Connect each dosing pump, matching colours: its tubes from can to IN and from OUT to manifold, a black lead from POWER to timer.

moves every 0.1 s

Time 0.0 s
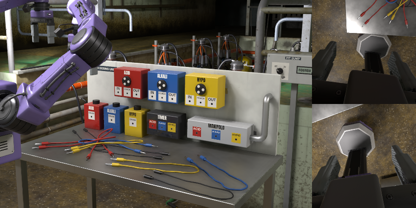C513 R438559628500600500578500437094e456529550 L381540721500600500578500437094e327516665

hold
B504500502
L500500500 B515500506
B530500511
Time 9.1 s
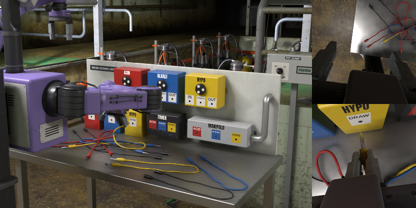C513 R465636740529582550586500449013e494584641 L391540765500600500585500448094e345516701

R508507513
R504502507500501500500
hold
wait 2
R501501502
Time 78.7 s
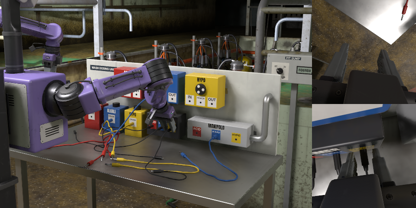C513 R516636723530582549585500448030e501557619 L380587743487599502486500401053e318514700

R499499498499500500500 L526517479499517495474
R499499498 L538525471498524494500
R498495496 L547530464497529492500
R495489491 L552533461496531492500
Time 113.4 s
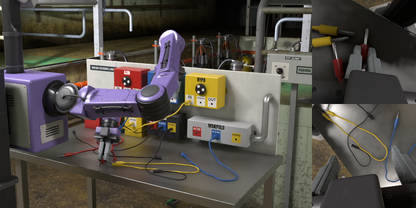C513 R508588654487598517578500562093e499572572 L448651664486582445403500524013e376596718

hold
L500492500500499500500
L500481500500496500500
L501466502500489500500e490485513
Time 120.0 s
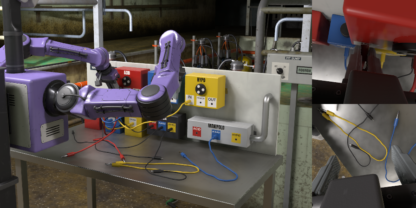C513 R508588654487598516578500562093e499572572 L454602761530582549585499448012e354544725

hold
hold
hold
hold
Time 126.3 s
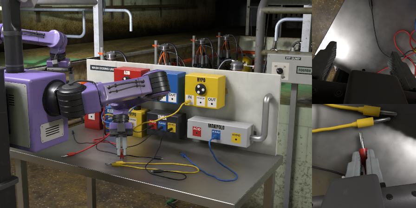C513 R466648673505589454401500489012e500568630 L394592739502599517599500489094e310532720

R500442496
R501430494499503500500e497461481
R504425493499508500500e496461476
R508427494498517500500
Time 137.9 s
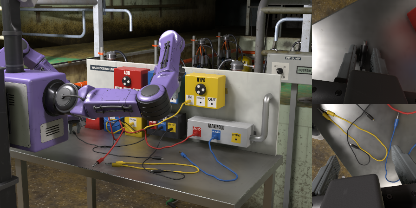C513 R508588654487598517578500562094e499572572 L401651766482585549594500534028e350548729

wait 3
L500500500
hold
hold
L500491499
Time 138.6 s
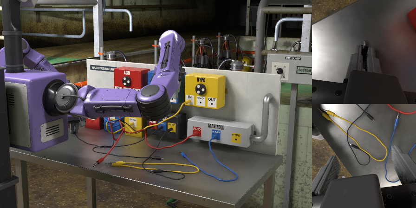C513 R508588654487598517578500562094e499572572 L401651766482585549594500534011e350548729

L500480498
L500460495500501500500e484478493
L501445492500502500500e479471489
L505433488500507500500e474466486
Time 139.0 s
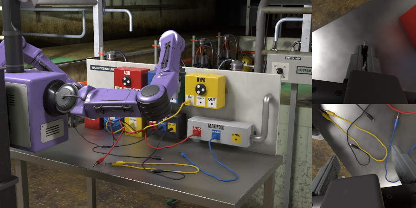C513 R508588654487598517578500562094e499572572 L401640765483585550594500533011e345542727

L511429484500513500500e474467484
L521430481501523501500e473472485
L531434479502532501500e474480488
L542440477503537501500e481488493
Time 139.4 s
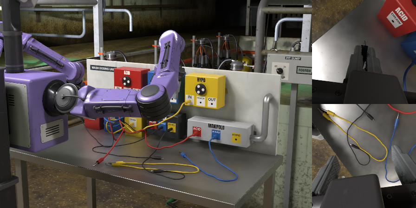C513 R508588654487598517578500562094e499572572 L408615758495584553600500509011e336531722

L551447476503539500500e490495497
L559458474502537499500e504501501
L566468474502535499500e517506503
L571482476502527499500e534509502
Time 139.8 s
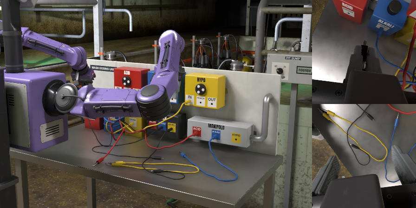C513 R507588654487598517578500562094e499572572 L427599749520583552593501464011e336530721

L572493479501519499500e547512498
L569506487501511499500e555517495
L564513497e555522494
L551515509
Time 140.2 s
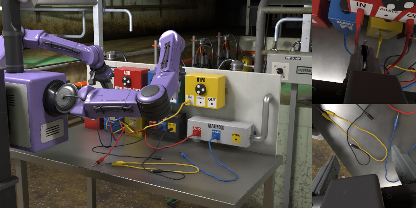C513 R508588654487598517578500562094e499572572 L452598744529582549585501448011e354536720

L538511518
L522506519
L512503515
L505501508
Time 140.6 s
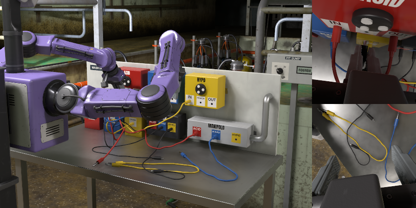C513 R508588654487598517578500562094e499572572 L462601750530582549585501448011e363542719

L502500504
hold
hold
hold
L501500502
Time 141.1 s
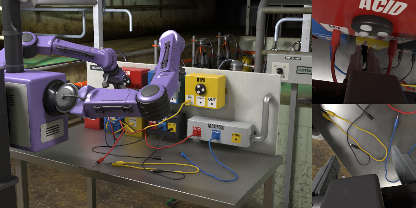C513 R508588654487598517578500562094e499572572 L463601751530582549585500448011e364542719

L502500505
L504500508
L505500510
L504500507
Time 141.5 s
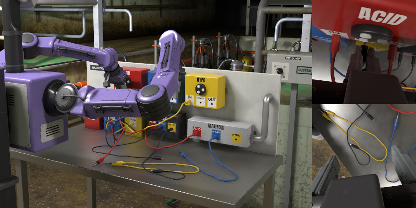C513 R508588654487598517578500562094e499572572 L464601753530582549585500448011e365544719

L502500505
hold
hold
hold
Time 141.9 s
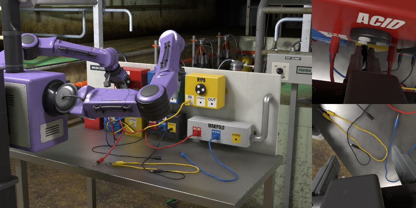C513 R507588654487598517578499562094e499572572 L464601753529582549585500448011e366544719

L503500507
L505500510
L507500513
L508500515e505510502
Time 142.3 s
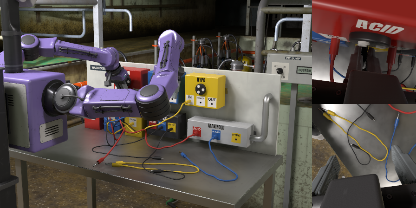C513 R507587654487598517578499562094e499572572 L465601754529583548585501448011e367545719

R502501502 L508500515e504508502
hold
hold
hold
hold
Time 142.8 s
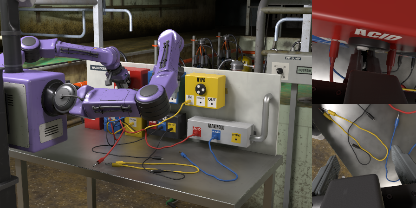C513 R507587653487598517578499562094e499572572 L465601755528583547585501448011e368547719

L502501504
L498501499
L497501497
hold
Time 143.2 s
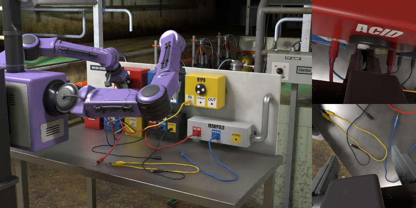C513 R508588654487598517578500562094e499572572 L465601755530582549585500448011e366545719

hold
hold
L499499499500500500500
hold
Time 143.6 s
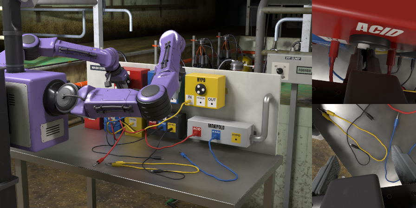C513 R508588654487598517578500562094e499572572 L465601755530581550585500448011e366545719

hold
hold
L499499499
hold
hold
hold
L499499500
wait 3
L499500499500500500519
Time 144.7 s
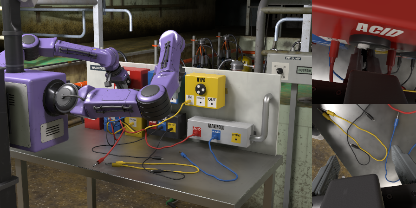C513 R508588654487598517578500562094e499572572 L465601755530581550585500448011e366545719

hold
L498501498499500500500
L499501498
hold
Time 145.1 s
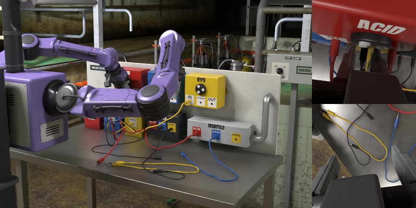C513 R508588654487598517578500562094e499572572 L465601754530582549585500448030e365545719

hold
L499499500
L497495497
L495490493
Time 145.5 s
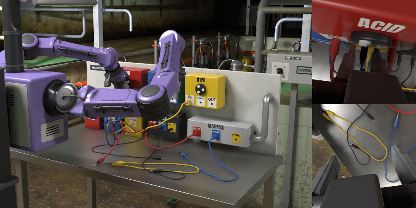C513 R508588654487598517578500562094e499572572 L464600753530582549585500448030e365544719

L492483484500502500500
L490479477499506501500
L490484470498515501500e478489506
L492495466498524502500e475499514
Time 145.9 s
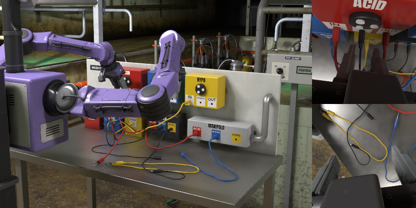C513 R508588654487598517578500562094e499572572 L461594745535583545579500439030e360539719

L495508463497534503500e473511521
L497516461497540504500e478519523
L498520460497543505500e482525522
L498520459497543505500e487529520
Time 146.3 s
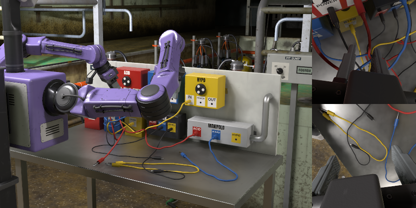C513 R508588654487598517578500562094e499572572 L460599731547586522542501409030e352544727

L496520459498543505500e492530517
L495520459498543505500e496531514
L494520460499544505500e502529510
L494520460500544505500e507529507
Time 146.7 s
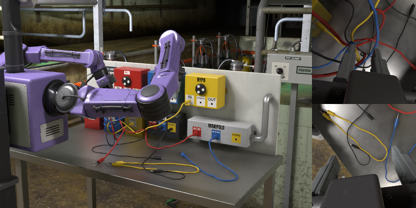C513 R508588654487598517578500562094e499572572 L458607717546589496490500401030e350555732

L494520460501543505500e511527504
L493520460501543505500e515526501
L493520461502543504500e518523498
L492519462502543504500e521520495
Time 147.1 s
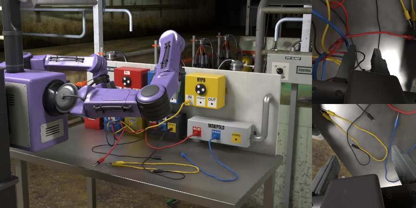C513 R508588654487598517578500562094e499572572 L456614703533591476441500420030e355564733

L492520463503543503500e523519493
L491519464504543503500e524518491
L491520464505544503500e527518488
L491519464505543502500
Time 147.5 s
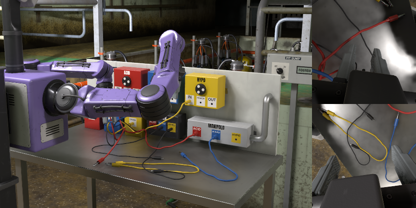C513 R508588654487598517578500562094e499572572 L453621690513594468408500461030e363570730

L492520465505543501500
L492519466505543501500
L492519467505542500500e526514482
L493517469504539500500
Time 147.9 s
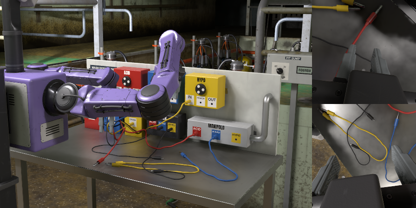C513 R508588654487598517578500562094e499572572 L450628678496596471401500513030e373574724

L494515475503531499500
L496510483502522499500
L497506491502512499500
hold
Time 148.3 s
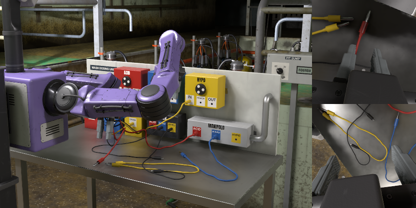C513 R508588654487598517578500562094e499572572 L449631672490597476408500539030e377578719

hold
L500499501500500500500
hold
L500500500
L499506496499502501500
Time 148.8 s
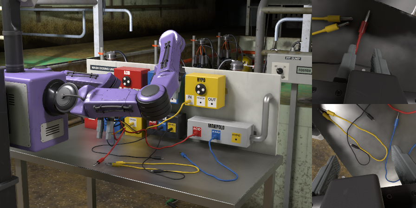C513 R508588654487598517578500562094e499572572 L449631672490597476408500539030e378577719

L498514491497505501500
L496527483495510502500e507523492
L494537477493514503500e509531488
L494539478494513503500e510532486
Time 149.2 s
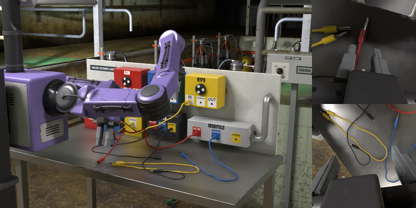C513 R508588654487598517578500562094e499572572 L448639667485595473412500548030e380584717

L496534484496510503500
L497524492498505501500
L499515496
hold
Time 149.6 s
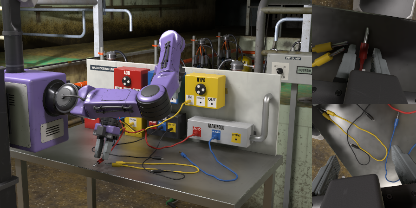C513 R508588654487598517578500562094e499572572 L446649662480593470417500556030e381591714

L500502500500500500500
hold
L500500500500500500470
hold
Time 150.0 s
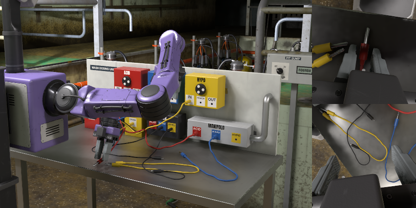C513 R508588654487598517578500562094e499572572 L447650662480593470417500556014e381591714

hold
hold
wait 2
L499491501500499500500
L499479501500496500500
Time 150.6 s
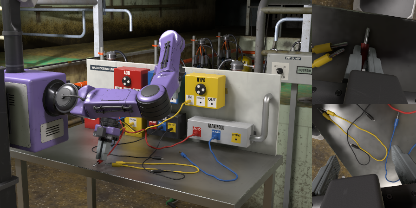C513 R508588654487598517578500562094e499572572 L446649662480593470417500556013e381591714

L499461502499488501500e494478511
L498447503498479501500e488472517
L495438509497469501500e478466525
L492436516497462501500e469463529
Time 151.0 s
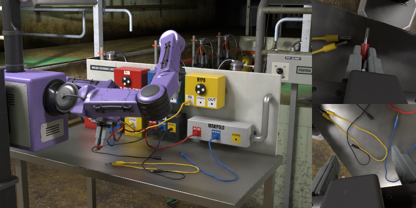C513 R508588654487598517578500562094e499572572 L446633664487593465407501536013e377581719

L489439525496458501500e460463531
L486443532496457501500e452464530
L482450538496456501500e446469528
L478455543496456500500e439472525
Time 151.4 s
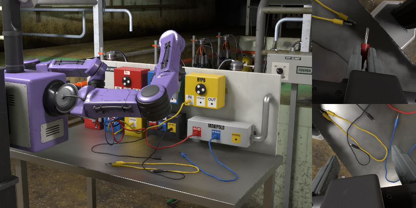C513 R508588654487598517578500562094e499572572 L441612674507591460401501484013e361569730

L474463547496456499500e433477521
L471470550497456499500e429481516
L469479553497456499500
L468486556497457499500
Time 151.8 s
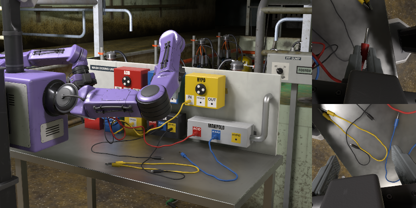C513 R508588654487598517578500562094e499572572 L432600691530589466424500435013e337561737

L468494558498457498500
L468501560499457498500e435500495
L468509561499456497500
L468516562499456497500
